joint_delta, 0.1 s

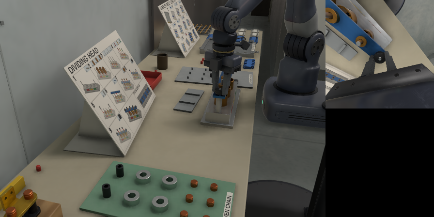R joints -47 24 101 0 55 166, 322 277 128, 0 0 -100, -87 49 0, 29. Torso joints 548. Base. Camera 229 1251 551, 25 -85 -46, -96 -28 -1

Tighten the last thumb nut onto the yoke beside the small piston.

R500498501500496508491
